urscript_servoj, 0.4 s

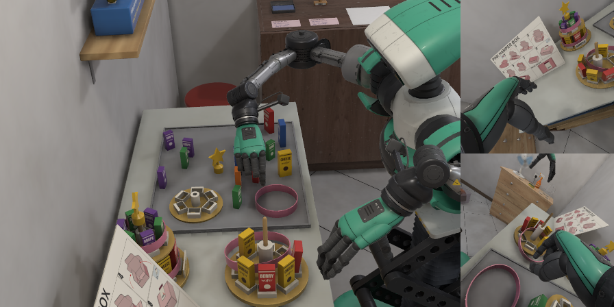R joints 97 59 -85 113 125 -52 -40, 441 -53 127, -8 27 -96, 12 96 26, 2, tips 15 34 124, 16 59 125, 6 44 74, -10 40 66, -21 40 59. L joints 101 112 -54 132 101 -83 24, 351 382 260, 0 0 -100, -100 0 0, 96, tips 15 12 123, 21 -106 124, 4 -106 125, -13 -107 122, -28 -104 102. Torso joints 190. Base. Camera 632 1090 1009, -8 -82 -57, -99 14 -6
servoj([1.6952, 1.0224, -1.4849, 1.9675, 2.1731, -0.9011, -0.6924]) # right
rq_move(250) # right
set_thumb([0.015, 0.034, 0.124]) # right
set_index([0.016, 0.059, 0.125]) # right
set_middle([0.006, 0.044, 0.074]) # right
set_ring([-0.010, 0.040, 0.066]) # right
set_little([-0.021, 0.040, 0.059]) # right
servoj([1.7667, 1.9583, -0.9396, 2.3090, 1.7563, -1.4410, 0.4104]) # left
rq_move(0) # left
set_thumb([0.015, 0.012, 0.123]) # left
set_index([0.021, -0.106, 0.124]) # left
set_middle([0.004, -0.106, 0.125]) # left
set_ring([-0.013, -0.107, 0.122]) # left
set_little([-0.028, -0.104, 0.102]) # left
set_torso([0.190])
set_base([0.000, 0.000, 0.0000])

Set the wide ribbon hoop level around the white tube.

servoj([1.7761, 1.0164, -1.7197, 2.1458, 1.7022, -0.4426, -0.0106]) # right
rq_move(242) # right
set_thumb([0.015, 0.032, 0.125]) # right
set_index([0.015, 0.061, 0.126]) # right
set_little([-0.021, 0.039, 0.059]) # right
servoj([1.7675, 1.9582, -0.9388, 2.3082, 1.7571, -1.4417, 0.4098]) # left
set_base([0.000, 0.000, 0.0001])
